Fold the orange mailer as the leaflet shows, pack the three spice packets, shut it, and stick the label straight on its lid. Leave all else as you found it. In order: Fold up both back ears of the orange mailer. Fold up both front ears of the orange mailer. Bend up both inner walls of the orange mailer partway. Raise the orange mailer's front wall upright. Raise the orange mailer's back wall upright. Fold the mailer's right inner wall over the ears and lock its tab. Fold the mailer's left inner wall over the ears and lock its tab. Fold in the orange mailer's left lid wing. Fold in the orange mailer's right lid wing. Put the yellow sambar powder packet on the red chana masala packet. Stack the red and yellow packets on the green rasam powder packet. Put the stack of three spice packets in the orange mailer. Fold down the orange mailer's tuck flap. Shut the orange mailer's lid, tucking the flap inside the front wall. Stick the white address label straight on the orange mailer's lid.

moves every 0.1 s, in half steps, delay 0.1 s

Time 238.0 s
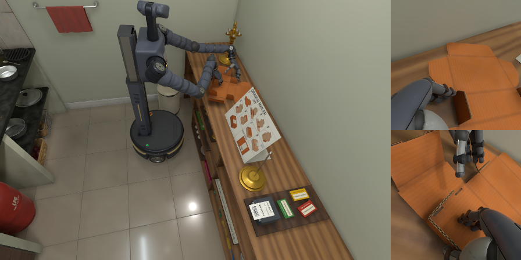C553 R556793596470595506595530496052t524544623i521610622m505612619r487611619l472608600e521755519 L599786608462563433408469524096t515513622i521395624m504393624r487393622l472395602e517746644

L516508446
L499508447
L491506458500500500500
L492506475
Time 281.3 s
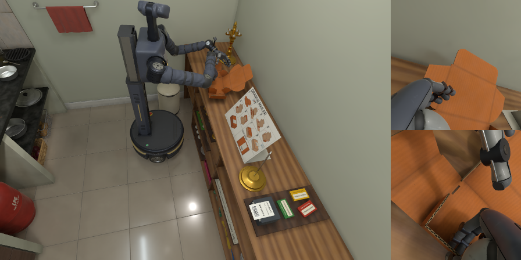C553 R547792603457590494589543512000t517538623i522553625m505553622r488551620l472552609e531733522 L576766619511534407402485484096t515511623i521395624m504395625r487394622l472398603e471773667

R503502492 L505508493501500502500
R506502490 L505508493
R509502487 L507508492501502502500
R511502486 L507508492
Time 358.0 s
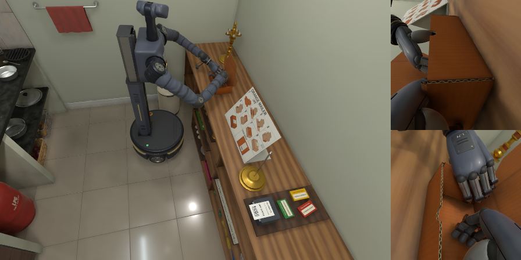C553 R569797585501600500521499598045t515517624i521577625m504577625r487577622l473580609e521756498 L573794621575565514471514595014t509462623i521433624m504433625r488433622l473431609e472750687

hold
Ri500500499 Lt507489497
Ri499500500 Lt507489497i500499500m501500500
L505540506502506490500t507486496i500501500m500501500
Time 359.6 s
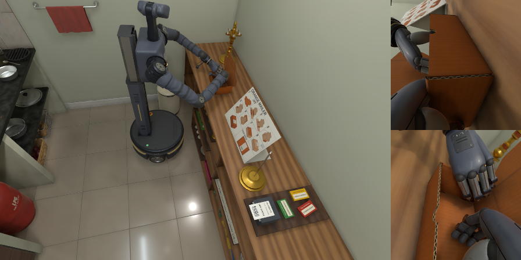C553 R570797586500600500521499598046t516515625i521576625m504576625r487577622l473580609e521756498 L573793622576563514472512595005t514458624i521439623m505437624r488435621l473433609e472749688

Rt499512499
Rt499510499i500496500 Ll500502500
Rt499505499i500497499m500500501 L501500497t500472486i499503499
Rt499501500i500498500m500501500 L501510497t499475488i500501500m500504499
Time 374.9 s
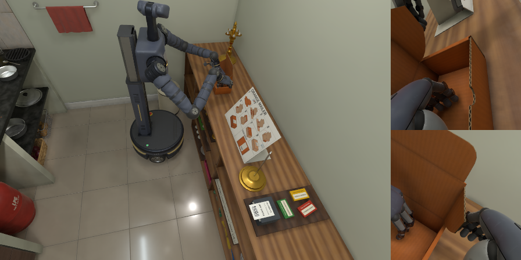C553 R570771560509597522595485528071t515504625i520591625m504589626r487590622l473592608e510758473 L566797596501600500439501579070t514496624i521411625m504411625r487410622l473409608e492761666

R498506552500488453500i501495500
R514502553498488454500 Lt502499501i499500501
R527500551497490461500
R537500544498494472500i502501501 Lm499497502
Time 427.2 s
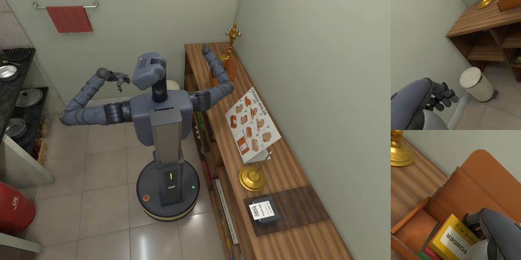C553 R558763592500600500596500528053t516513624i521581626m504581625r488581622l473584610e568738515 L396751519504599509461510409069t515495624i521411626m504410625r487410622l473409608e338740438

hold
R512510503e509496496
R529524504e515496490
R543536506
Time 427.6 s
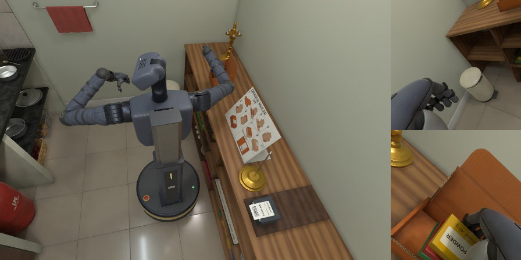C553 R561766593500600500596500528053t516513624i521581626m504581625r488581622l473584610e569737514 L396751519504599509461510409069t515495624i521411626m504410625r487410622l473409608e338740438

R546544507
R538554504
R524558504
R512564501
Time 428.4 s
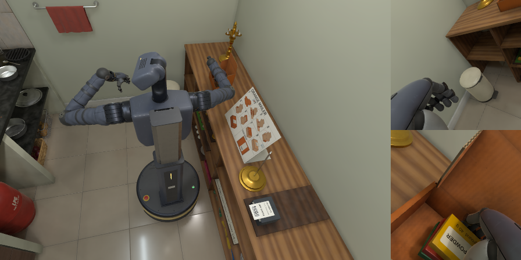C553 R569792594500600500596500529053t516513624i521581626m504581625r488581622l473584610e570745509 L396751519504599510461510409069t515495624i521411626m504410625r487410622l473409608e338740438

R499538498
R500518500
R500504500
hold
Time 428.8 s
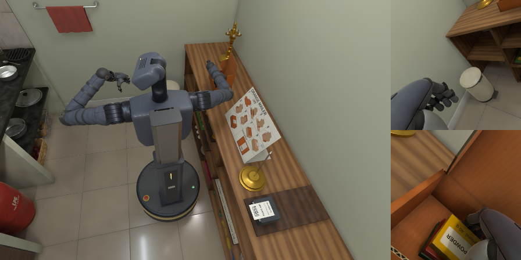C553 R569797594500600500596500529053t515513624i520581625m504581625r488581622l473585610e569747509 L396750519504599510461510409069t515495624i521411626m504410625r487410622l473409608e338740438

hold
Rt500509499i500495500m500498500l500501500
Rt500503500i500498500m500499500r500499500l500501500
Rt500499500i500501500m500501500r500501500
Rt500498500i500502500m500502500r500502500l500501500
Rt500497500i500504500m500504500r500504500l500503500
Rt500496500i500504500m500505500r500505500l500503500
Rt500493500i500506500m500508500r500507500l500505499
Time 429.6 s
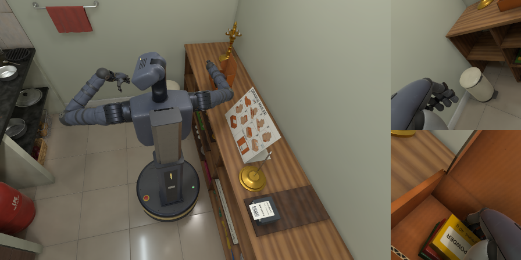C553 R569797594500600500596500529060t515509624i520585625m504584625r487584622l472589609e569747509 L396751519504599510461510409069t515495624i521411626m504410625r487410622l473409608e338740438

Rt500495500m500508500l500502499
Ri501503500m501507500l500502499
Rm501505500
R500496500
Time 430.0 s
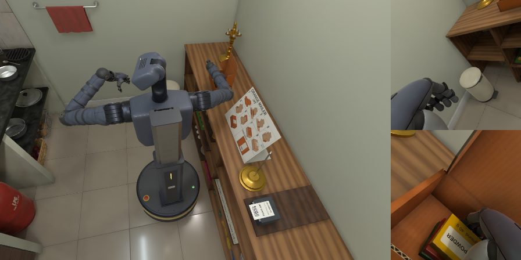C553 R569797594500600500596500529071t515504624i521589625m504592625r487589622l473588609e569747509 L396751519504599510461510409069t515495624i521411626m504410625r487410622l473409608e338740438

R500476500m500501500
R500450500m500497500
R498424501m500496500e514470506
R490412498500496500500e515464508
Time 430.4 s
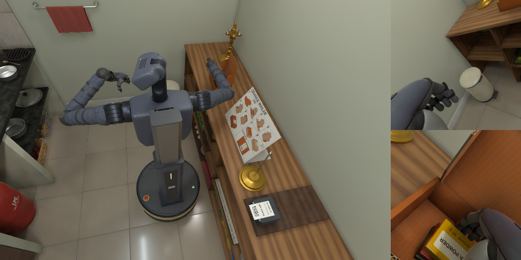C553 R569784594500600501596500529071t515504624i521589625m504591625r487589622l473588609e571743510 L396751519504599509461510409069t515495624i521411626m504410625r487410622l473409608e338740438

R472418493500484500500
R451434490498472501500
R441452488498466501500
R438464487500464500500
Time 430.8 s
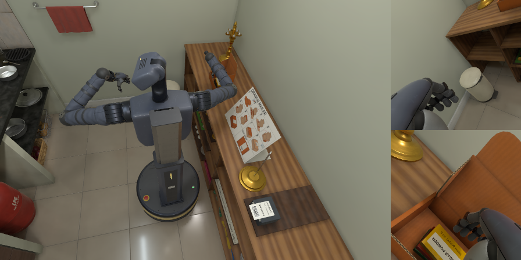C553 R558771592500600500588500548070t515504624i521589625m504590625r487590622l473588609e573739509 L396751519504599510461510409069t515495624i521411626m504410625r487410622l473409608e338740438

R439472485500462500500
R444478480500462500500
R449482473501464502500
R454486469503464501500
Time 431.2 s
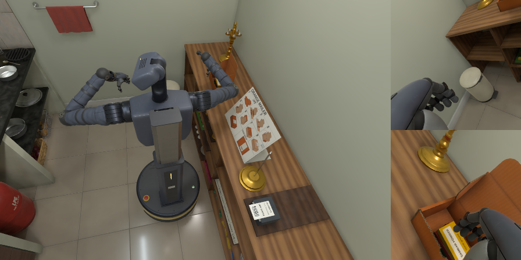C553 R548767588500600501574499568070t515504624i521589625m504590625r487590622l473588609e576738507 L396751519504599509461510409069t515495624i521411626m504410625r487410622l473409608e338740438

R458488467503464501500
R458488467503464501500
R456488468503462501500
R456488468500462500500
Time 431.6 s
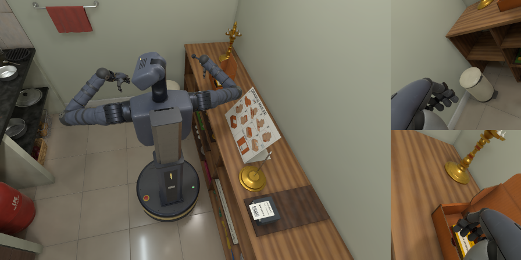C553 R537764580500600503549497587070t515504624i521589625m504590625r487590622l473588609e581737502 L396751519504599509461510409069t515495624i521411626m504410625r487410622l473409608e338740438

R458488467500464500500e521486483
R458488467503464501500e519484484
R456488468503464501500e517486485
R456488468503464501500
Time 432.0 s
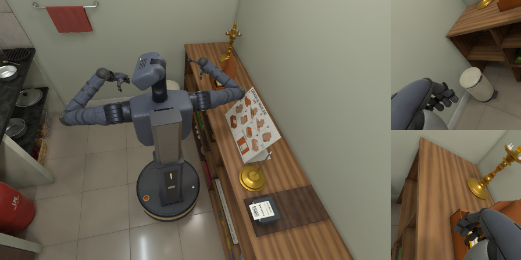C553 R529762574499600504527496596070t515504624i521589625m504590625r487590622l473588609e585734499 L396750519504599509461510409069t515495624i521411626m504410625r487410622l473409608e338740438

R456488468503464501500
R457488470503464501500
R457488470501462502500
R458488467501462502500
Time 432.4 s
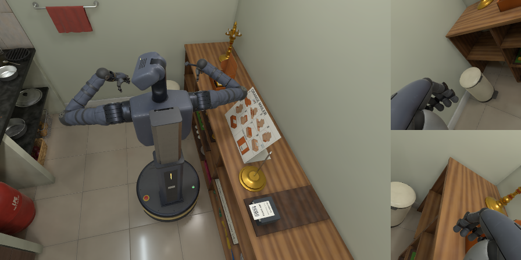C553 R518759567497600506496494600070t515504624i521589625m504590625r487590622l473588609e587732497 L396751519504599510461510409069t515495624i521411626m504410625r487410622l473409608e338740438

R458488467503464501500
R458488469502464499500
R457486470502464499500
R456486468503464501500
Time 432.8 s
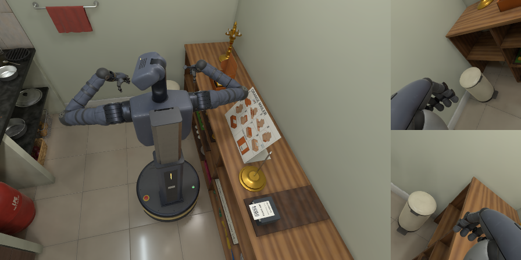C553 R510757561496600506472493596070t515504624i521589625m504590625r487590622l473588609e587731497 L396751519504599510461510409069t515495624i521411626m504410625r487410622l473409608e338740438

R456488468503464501500
R458488467503464501500
R456488468501462502500
R457488470501462502500
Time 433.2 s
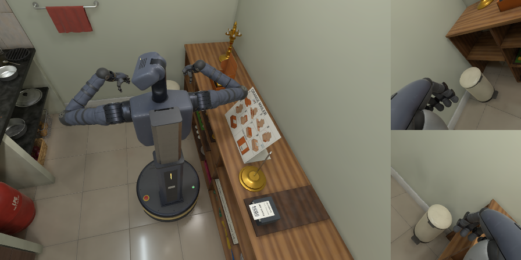C553 R500754554494600507447491584070t515504624i521589625m504590625r487590622l473588609e586732498 L396750519504599510461510409069t515495624i521411626m504410625r487410622l473409608e338740438

R457488470503464501500
R458488467502464499500
R458488467502464499500
R459488471503466501500
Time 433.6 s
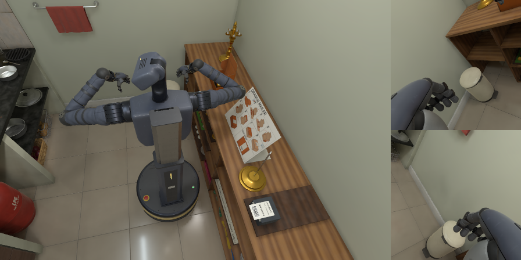C553 R491751547493600507426490567070t515504624i521589625m504590625r487590622l473588609e583734502 L396750519504599510461510409069t515495624i521411626m504410625r487410622l473409608e338740438

R474494484501478502500
R490498494
hold
R502500499
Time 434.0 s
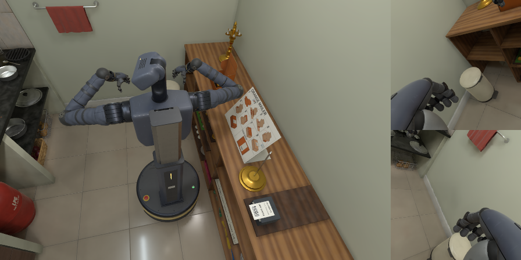C553 R487751544491599506420489559070t515504624i521589625m504590625r487590622l473588609e582734503 L396750519504599510461510409069t515495624i521411626m504410625r487410622l473409608e338740438

hold
hold
hold
R503500501
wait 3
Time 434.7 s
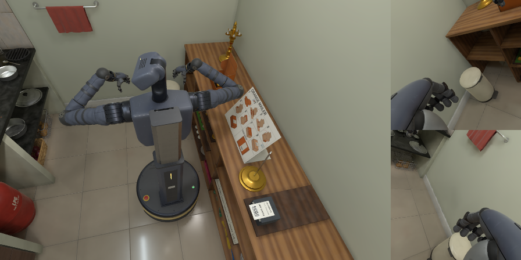C553 R488751545491599506420489559070t515504624i521589625m504590625r487590622l473588609e582734503 L396751519504599510461510409069t515495624i521411626m504410625r487410622l473409608e338740438

B502500503
B510500511
B521500523
R495504504 B532501536
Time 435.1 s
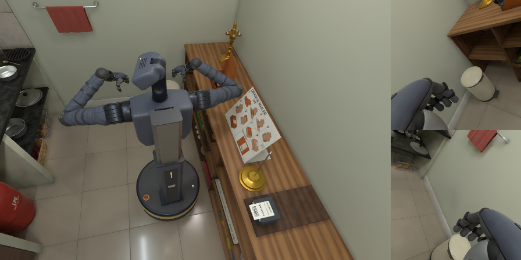C553 R483750548491599506418489557070t515504624i521589625m504590625r487590622l473588609e578734510 L392750520503599510464511407069t515495624i521411626m504410625r487410622l473409608e336740438

L494504505 B541502547
R495502503 B550503556
B557503561
R496500502 B562504567
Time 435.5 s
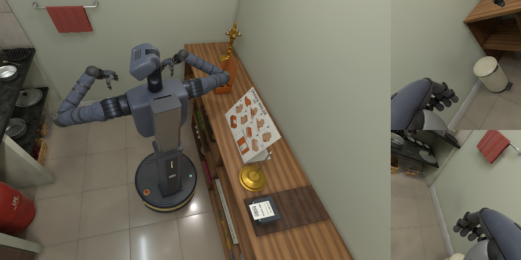C553 R455751568490599505410489543070t515504624i521589625m504590625r487590622l473588609e555734546 L370750526502599510479510403069t515495624i521411626m504410625r487410622l473409608e328740435

B565504572
B567505574
B567505573
B565505571
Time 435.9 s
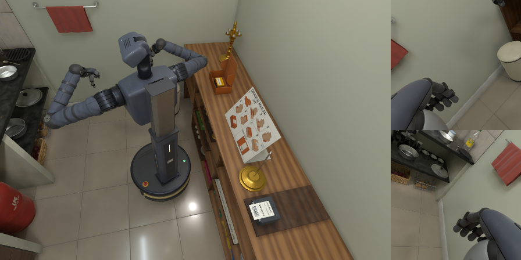C553 R411751588489599502403489522070t515504624i521589625m504590625r487590622l473588609e514735588 L338750528500599510501510401069t515495624i521411626m504410625r487410622l473409608e318740429

B561504566
B555503560
B548503552
B540502543
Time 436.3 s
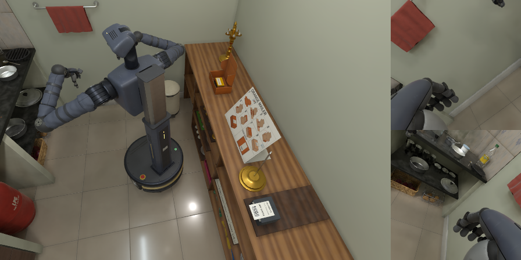C553 R369751597490599500401490502070t515504624i521589625m504590625r487590622l473588609e474735616 L310751523498599510522510403069t515495624i521411626m504410625r487410622l473409608e311740423

B530502532
B519501520
R506498499 L506498499 B508501508
R509496500 L507496501 B502501499
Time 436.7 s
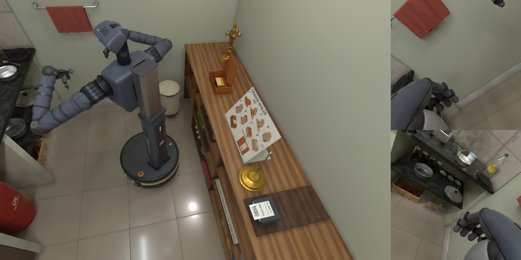C553 R358751599490599499401490497070t515504624i521589625m504590625r487590622l473588609e458735625 L302751522498599510526510404069t515495624i521411626m504410625r487410622l473409608e308740421

B500501495
R502500499 B502501490
B504501484
B506501478
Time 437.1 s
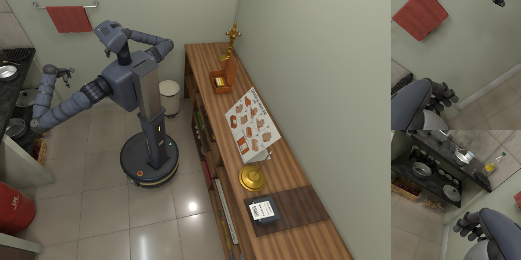C553 R361751601489599500401489500070t515504624i521589625m504590625r487590622l473588609e462734624 L303750526497599510524510403069t515495624i521411626m504410625r487410622l473409608e305740426

R501500502 B507501472
B509501466
L501500502 B510500461
B511500456
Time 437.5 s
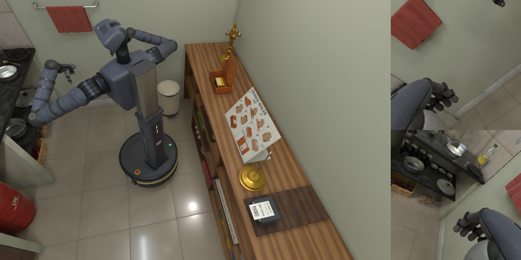C553 R369751608489599501401489509070t515504624i521589625m504590625r487590622l473588609e471734622 L304750539498599510514510402069t515495624i521411626m504410625r487410622l473409608e297740439

R501500502 B512500452
B513500448
B514500442
B515500437
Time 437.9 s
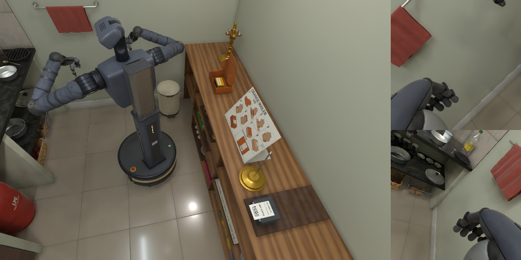C553 R383751618490599502403489523070t515504624i521589625m504590625r487590622l473588609e486734617 L308750559500599510500510401069t515495624i521411626m504410625r487410622l473409608e286740462

L501500502 B517500433
B518499429
B518499425
B519499422
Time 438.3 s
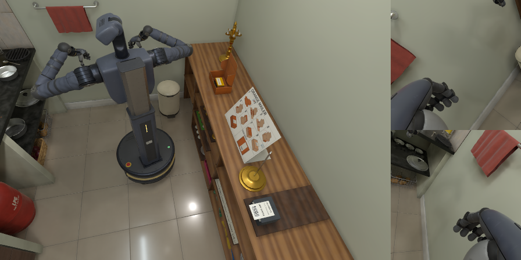C553 R405751630490599504411489544070t515504624i521589625m504590625r487590622l473588609e504734607 L320751589502599510478510403069t515495624i521411626m504410625r487410622l473409608e278740494

B520499420
R502500499 B521499415
B521498412
B521498411
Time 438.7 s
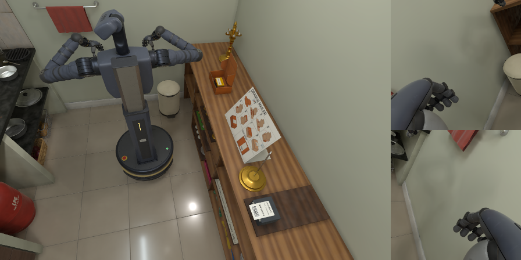C553 R428751636492599506422489561070t515504624i521589625m504590625r487590622l473588609e522734592 L336751613504599509459510409069t515495624i521411626m504410625r487410622l473409608e276740533

B522498411
B523498410
B523498408
L503500501 B523498407
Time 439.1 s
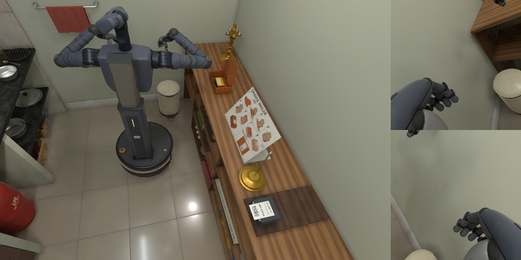C553 R458751636493599508440489579070t515504624i521589625m504590625r487590622l473588609e537734570 L363751638506599508437510423069t515495624i521411626m504410625r487410622l473409608e284740576

R502500499500502500500 B523497407
B523497407
B523497409
B523497411
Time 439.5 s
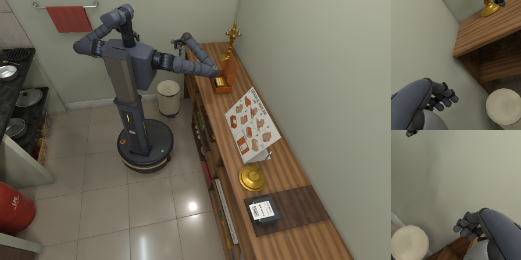C553 R488751628496599510464489593070t515504624i521589625m504590625r487590622l473588609e546734543 L397751655508599506419510442069t515495624i521411626m504410625r487410622l473409608e305741617

B522497412
B522497414
B522497417
B522498419
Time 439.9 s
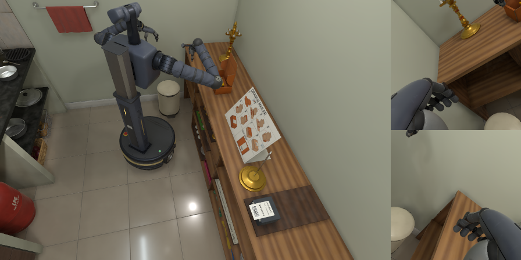C553 R514751613499599511489489599070t515504624i521589625m504590625r487590622l473588609e548734516 L433750663510599504407510466069t515495624i521411626m504410625r487410622l473409608e334741650

L498500501 B521498422
B520498424
B519498426
B518498429
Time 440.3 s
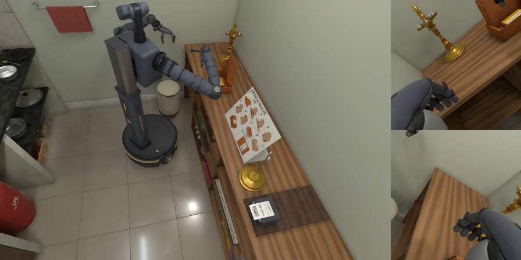C553 R536751593501599511515489598070t515504624i521589625m504590625r487590622l473588609e544734492 L470751661510599501401510491069t515495624i521411626m504410625r487410622l473409608e367741672

B517498432
B517498436
B516498440
B515498444
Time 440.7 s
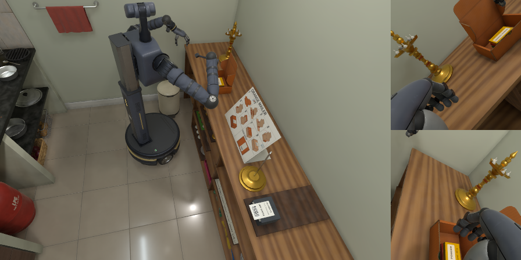C553 R546751576503599510532489594070t515504624i521589625m504590625r487590622l473588609e537734473 L494751655510599499401510508069t515495624i521411626m504410625r487410622l473409608e398741685

B514498447
R498498501 B513498451
B511498456
L498500501 B510498461
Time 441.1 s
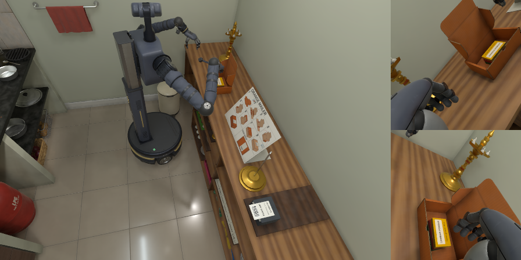C553 R554751559505599510547489588070t515504624i521589625m504590625r487590622l473588609e529734460 L515751645510599498404510524069t515495624i521411626m504410625r487410622l473409608e424741690

B509498465
R500500500500498500500 B508498469
B506498474
B505499479
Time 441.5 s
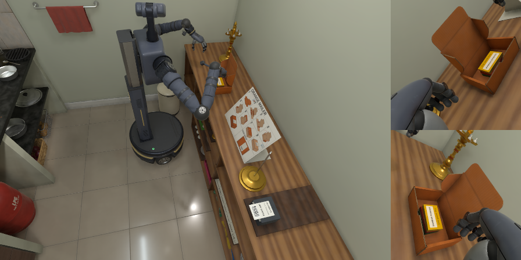C553 R557751550505599509553489584070t515504624i521589625m504590625r487590622l473588609e522734453 L525751639510599497406510532069t515495624i521411626m504410625r487410622l473409608e440740691

R498500501 B504499483
R499500503 L496498502 B503499488
R499500503 B501499493
L498500501
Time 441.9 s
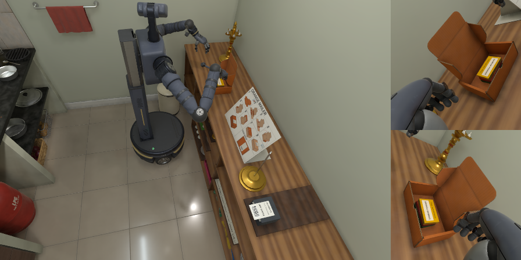C553 R558751546506599509556489582070t515504624i521589625m504590625r487590622l473588609e520734450 L529750637510599497407510535069t515495624i521411626m504410625r487410622l473409608e445740692

hold
hold
hold
hold
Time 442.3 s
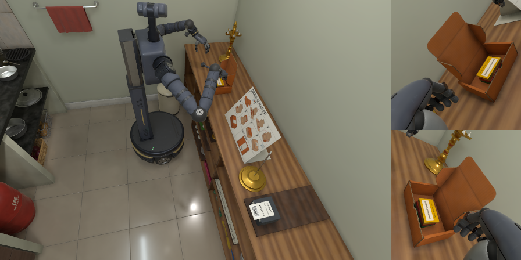C553 R558751546506599509556489582070t515504624i521589625m504590625r487590622l473588609e520734450 L529750636510599497407510535069t515495624i521411626m504410625r487410622l473409608e445740692

hold
hold
R510496526503514496500t500508500i500491500m500492500r500491500l499495500 L520510495490490503500 B500500500
R522494550505528493500t500512500i500488500m500488500r500488500l499491500 L542522491480480505500
R528494562505534491500t500512500i500488500m500488500r500488500 L551530491476476505500
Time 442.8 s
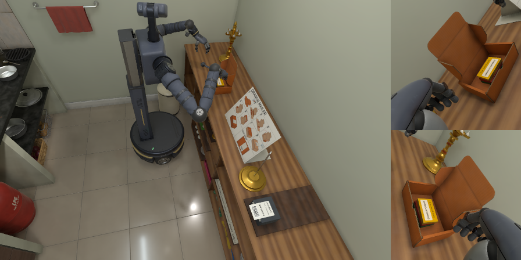C553 R560750551509599510564486576058t515510624i521582625m504583625r487582622l473582611e524737456 L533753635508599490405511528069t515495624i521411626m504410625r487410622l473409608e448743690

R529492564505534491500t500511500i500488500m500488500r500488500 L552528493476474505500
R526490563506534490500t500510500i500495500m500490500r500495500l500494499 L548526490476474505500
R524490559506534490500i500495500m500495500r500495500l500498499 L548526488476476505500
R525492561506532490500t500503500i500497500m500497500r500497500l500497500 L548528488476476505500
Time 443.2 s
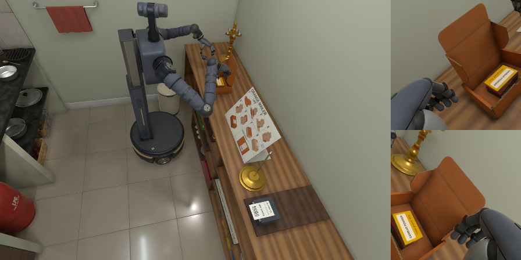C553 R565749563517598511578480559036t515521625i521573625m504571625r487573622l472576610e534743473 L542758633507597475401510510069t515495624i521411626m504410625r487410622l473409608e454750685

R526492563506532488500t500501500i500498500l500497500 L548528490476476505500
R525492561504534489500t501511497i500493498m500496499 L548526490478476504500
R525490561505534491500t500504499i500498500m500499500 L548526490478476504500
R527488560506532490500t501511497i500494499m500497499 L547530486476474505500
